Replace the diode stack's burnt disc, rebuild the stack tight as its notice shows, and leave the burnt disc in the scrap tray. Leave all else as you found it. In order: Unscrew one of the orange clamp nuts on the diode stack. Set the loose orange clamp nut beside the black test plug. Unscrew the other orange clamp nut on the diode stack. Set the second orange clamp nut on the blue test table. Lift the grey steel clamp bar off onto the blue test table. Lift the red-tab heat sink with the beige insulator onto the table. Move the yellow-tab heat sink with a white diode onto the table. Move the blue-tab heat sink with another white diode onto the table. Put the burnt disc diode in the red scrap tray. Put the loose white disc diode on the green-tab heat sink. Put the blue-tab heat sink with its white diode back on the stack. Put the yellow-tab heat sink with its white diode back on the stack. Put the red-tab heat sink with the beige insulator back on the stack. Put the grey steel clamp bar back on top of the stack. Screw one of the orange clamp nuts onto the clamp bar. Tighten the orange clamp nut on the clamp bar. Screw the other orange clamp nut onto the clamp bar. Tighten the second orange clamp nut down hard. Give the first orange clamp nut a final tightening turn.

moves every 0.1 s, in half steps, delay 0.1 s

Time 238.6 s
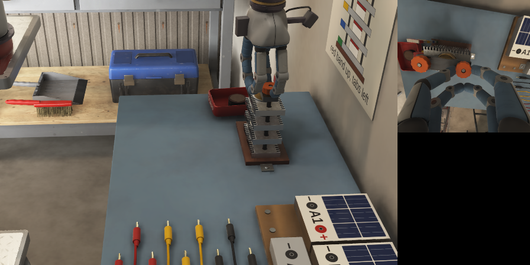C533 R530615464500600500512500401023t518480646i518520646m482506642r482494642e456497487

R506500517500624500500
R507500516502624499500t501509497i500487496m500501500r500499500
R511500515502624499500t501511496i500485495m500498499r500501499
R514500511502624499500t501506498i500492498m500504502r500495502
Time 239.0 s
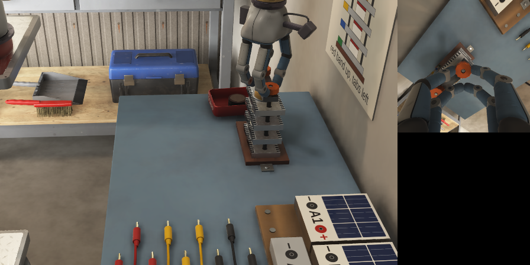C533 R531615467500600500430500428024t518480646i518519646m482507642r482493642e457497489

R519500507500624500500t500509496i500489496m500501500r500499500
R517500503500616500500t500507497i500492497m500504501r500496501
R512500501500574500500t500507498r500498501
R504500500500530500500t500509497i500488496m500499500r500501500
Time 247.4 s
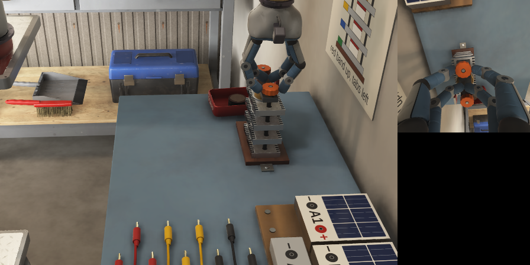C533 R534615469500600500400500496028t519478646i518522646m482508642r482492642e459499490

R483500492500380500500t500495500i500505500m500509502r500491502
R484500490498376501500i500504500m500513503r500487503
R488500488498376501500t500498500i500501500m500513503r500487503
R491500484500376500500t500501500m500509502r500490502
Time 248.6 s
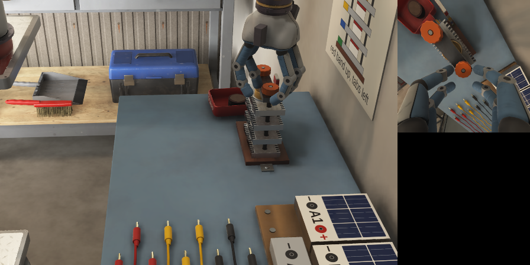C533 R533615460500600500590500456035t519475646i518526646m482525646r482475647e458499485

R520500500498376501500
R520500504500376500500
R519502507500376500500
R516500510500376500500
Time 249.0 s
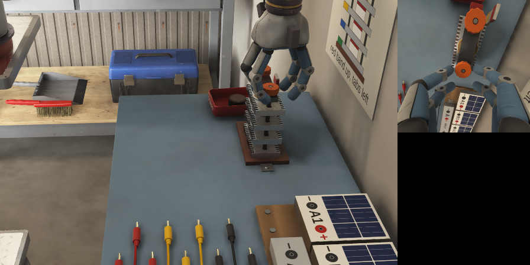C533 R536615460500600500591500542035t519475646i518526646m482525646r482475647e460502485

R513500514500376500500
R509500516500376500500
R506500517499376498500
R502500519499376498500
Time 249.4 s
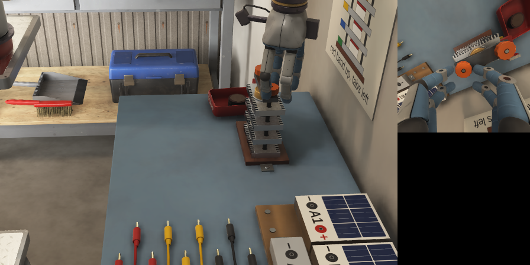C533 R539615463500600500525500597035t519475646i518526646m482525646r482475647e461503486

R496500520498376501500
R493500519498374501500
R490498516500374500500
R488500512500384500500
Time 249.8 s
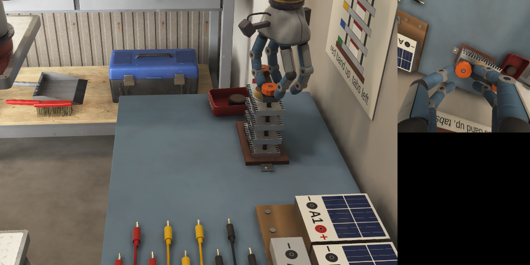C533 R538615467500600500439500580035t519475646i518526646m482525646r482475647e461502489

R493500508500426500500
hold
R498500501500496500500
hold
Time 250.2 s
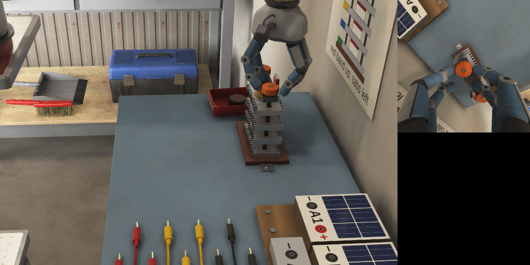C533 R537615468500600500411500546035t519475646i518526646m482525646r482475647e460501489

Rt500501500i500499500m500499500r500502500
R499500498t500504500i500496500m500495500r500505500
hold
R499500498t500504500i500496500m500495500r500505500
R500500500500504500500t500499500i500496500m500496500r500504500
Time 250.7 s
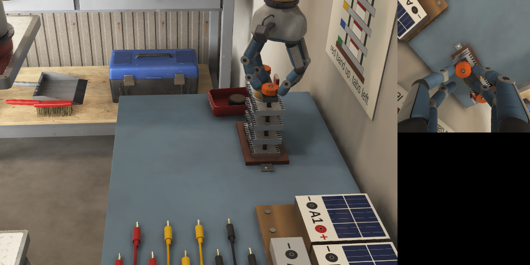C533 R536615468500600500411500546030t519477646i518523646m482522646r482478647e460500489

R501500497500514500500i500496500
R503500497500532500500t500504499i500495499m500495499r500505499
R507500492500568500500t500511497i500487495m500487495r500513495
R512500488500602500500
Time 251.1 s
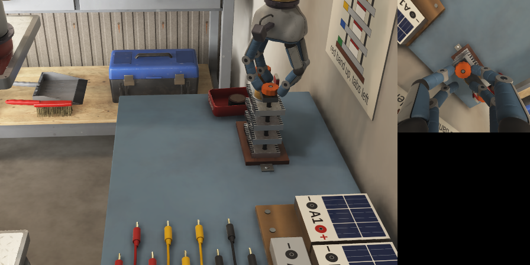C533 R536615468500600500417500556028t519477646i518521647m482517646r482482646e460501489

R511500486500618500500t500507498i500490496m500494497r500506497
R508500483500622500500t500507498i500487496m500498499r500502499
R505500482500624500500t500509497i500484494m500497499r500503499
R500500480502624499500t500511496i500481493m500494498r500506498
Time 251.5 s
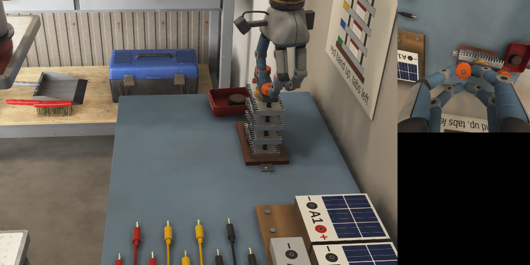C533 R538615465500600500481500598025t519480646i518521646m482508642r482492642e461502488

R496500482501624497500t500512496i500479492m500492497r500508497
R494498481499624498500t499514495i500477491m500491496r500509496
R491498484500624500500i500476490m500490495r500510495
R487500486500624500500m500491495
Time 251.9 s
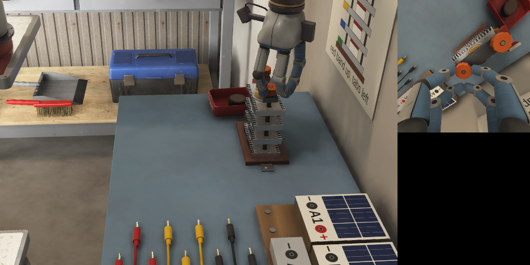C533 R537615462500600500564500577024t519480646i518520646m482506642r482494642e461502486

R484498490500624500500r500509495
R481498493500622500500i500478491m500492496
R480500496501622497500
R480500500501624497500
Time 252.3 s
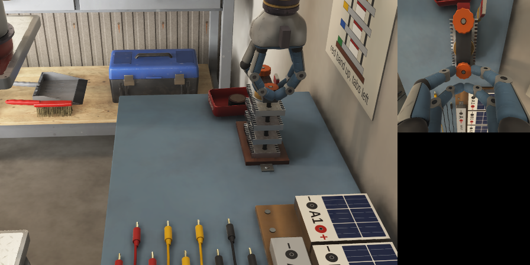C533 R534615460499600500600501499024t518480646i518520646m482506642r482494642e459501485

R482498504500624500500
R484500507501624502500
R485500511500624500500
R489500514500624500500
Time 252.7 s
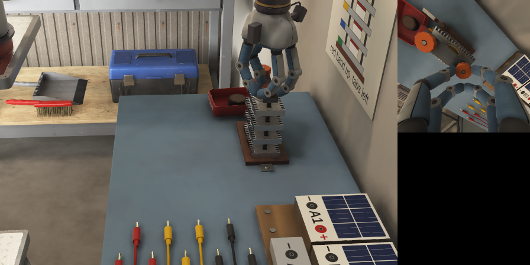C533 R531615462500600500562500422024t518480646i518520646m482506642r482494642e457499486

R492500517500624500500
R495500518502624499500
R499500518502624499500
R503500516501624502500
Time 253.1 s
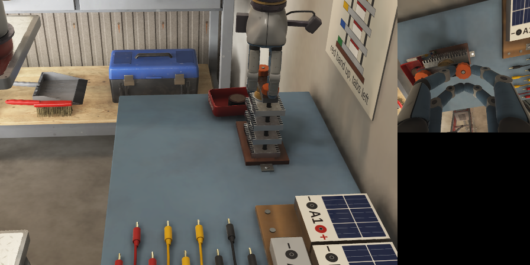C533 R531615465500600500479500402024t518480646i518520646m482506642r482494642e457497488

R507500515501624502500
R510500513500624500500i499479491r500508496
R513500509502624499500
R514500507502616499500
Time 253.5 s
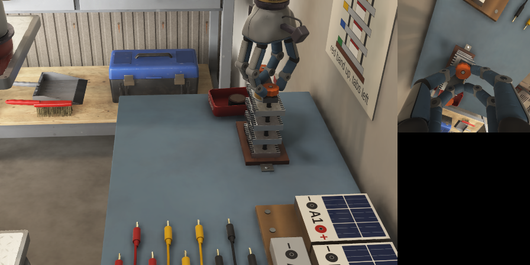C533 R533615467500600500411500455023t518480646i518519646m482506642r482494642e458498489

R509500505500574500500i499480492m500493497r500507497
R504500505500530500500
Ri499480492
Ri499480492
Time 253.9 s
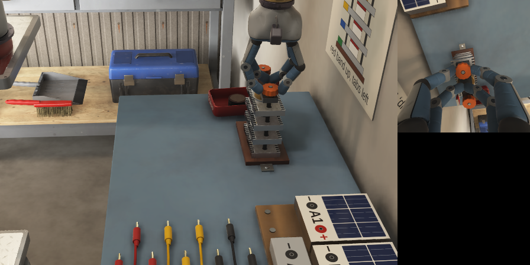C533 R535615468500600500400500509023t518480646i518519646m482506642r482494642e459499489

Rt501510496i499485495m500495497r500505497
Rt500504499i500495499m500498499r500502499
R500500504501498502500t500499500i500501500m500501500r500499500
R499500503501490502500
R497500503500474500500t500499500m500501500r500499500
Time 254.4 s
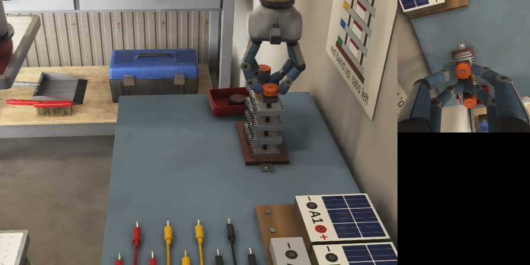C533 R535615468500600500400500508027t518478646i518521646m482507642r482493642e459499489

R489500501500438500500i500500499m500501500r500499500
R484500499500402500500t500497500i500502500m500503500r500497500
R484500494500384500500t500494500i500506500m500510502r500490502
R485500491498380501500i500505501m500514503r500485503
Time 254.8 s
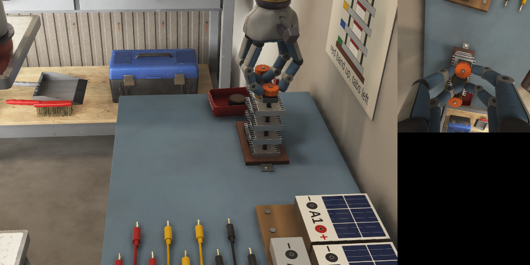C533 R532615468500600500409500458030t518476647i518522646m482509642r482491642e458498489

R487500486498380501500t500498500m500514503r500486503
R491498484500380500500t500501500m500510502r500490502
R494500483500380500500t500502500m500506502
R498500481500380500500r500497501
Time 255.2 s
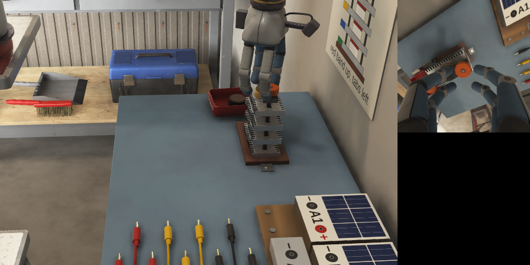C533 R530615465500600500473500404038t518473647i518527647m482524645r482476646e457497488

R501500482498380501500m500502501
R505500482498380501500
R509500485500380500500
R513500485500380500500
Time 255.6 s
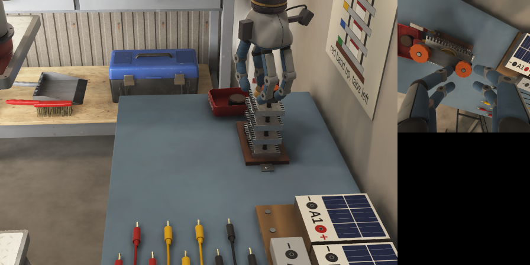C533 R531615462500600500555500417037t518473647i518527647m482526647r482474646e457498486

R516500491498380501500
R516500493498380501500
R516500497500380500500
R518500501500380500500
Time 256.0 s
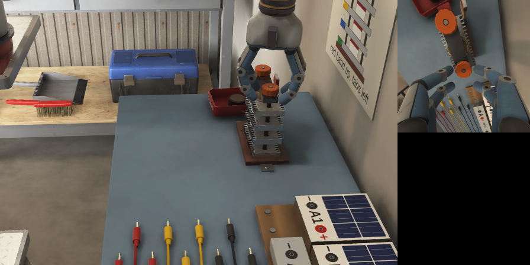C533 R534615460500600500599500488037t518473647i518527647m482526647r482474646e458500485

R518500505498378501500
R517500508498378501500
R514500511500380500500
R511500515500388500500
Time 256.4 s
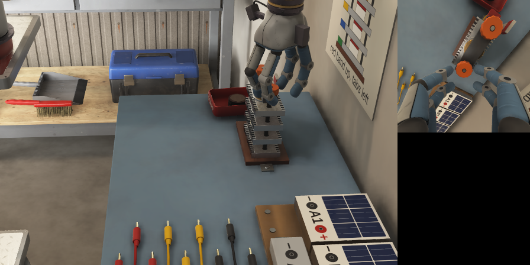C533 R537615461500600500573500568037t518473647i518527647m482526647r482474646e460502486

R507500510500428500500
R503500503500472500500
hold
hold
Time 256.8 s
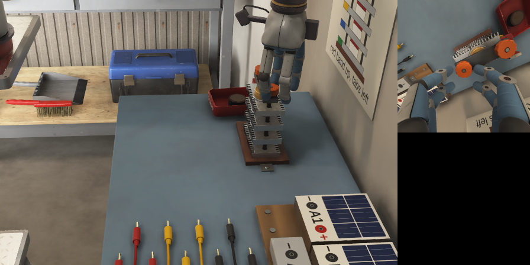C533 R539615462500600500538500592037t518473647i518527647m482526647r482474646e461503486

R496500495500544500500t500502500i500498500m500498500r500501500
R491500491500582500500t500505500i500495500m500495500r500505500
R492500493500566500500t500508500i500491500m500491500r500508500
Rt500510500i500489500m500489500r500510500
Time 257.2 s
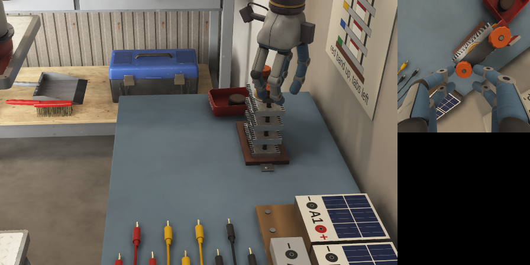C533 R537615461500600500568500573031t518477647i518524647m482523647r482476646e461503486

R500500500500504500500t500503499i500494498m500495498r500504499
Rt500517492i500474488m500477489r500522490
Rt500531482i500456472m500462474r500538475
R499500498500502500500t500537477i500449463m500459468r500542468
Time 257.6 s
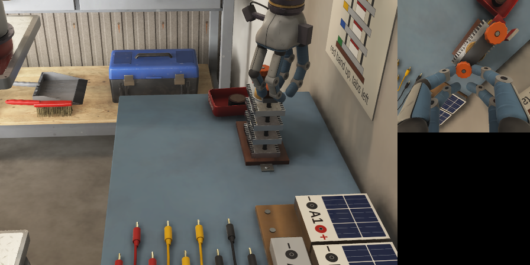C533 R537615461500600500571500570025t518480646i518521646m482507641r482492642e461503486

R500498496500516500500m500468476r500533475
R498496495500536500500t500538477i500448462m500467475r500535474
R494496492499568498500t500537478i500448463m500467476r500534475
R490496492499594498500
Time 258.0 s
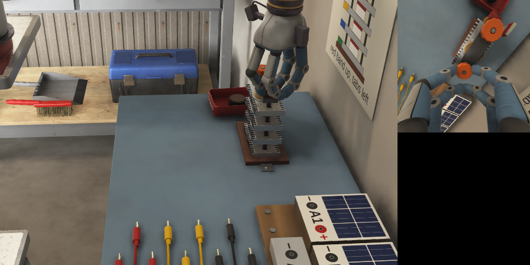C533 R536616461500600500583500556022t518482645i518520646m482504639r482495640e460502486

R486496493500606500500
R484496494502610499500
R483496497502610499500
R485496500500610500500
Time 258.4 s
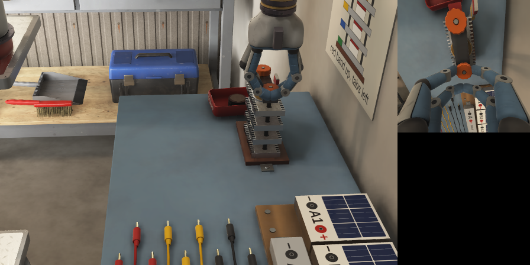C533 R533616460500600500599500485022t518483645i518520646m482504640r482495640e459501485

R486496502500610500500
R485496507500610500500
R486496508500612500500
R489496509502612499500
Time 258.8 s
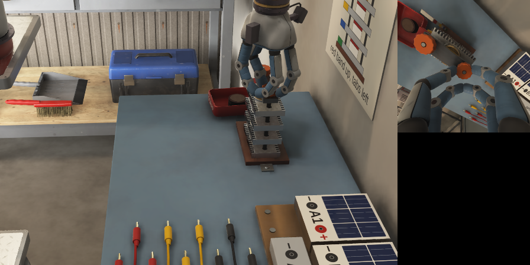C533 R531616462500600500560500420022t518482645i518520646m482504640r482495640e457499486

R491496513502610499500
R493496514500610500500
R496496515500610500500
R498496514502604499500
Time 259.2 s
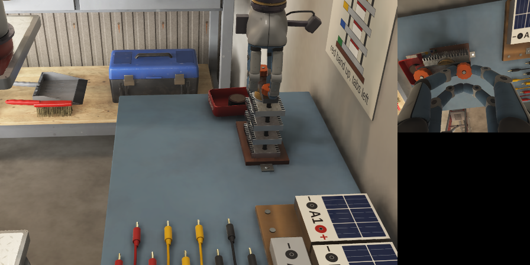C533 R531616465500600499486499401022t518482645i518520646m482504640r482495640e457498488

R497496508502568499500
hold
hold
hold
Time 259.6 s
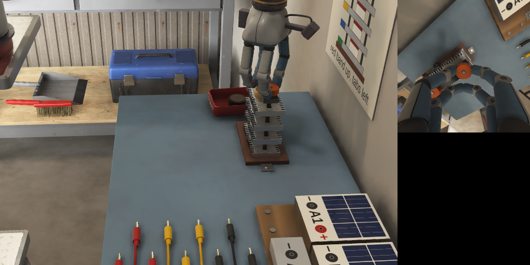C533 R531616466500600500450500414022t518482645i518520646m482504640r482495640e457497489

R498496505501540502500
R501496511501572502500
R500496509500558500500
hold
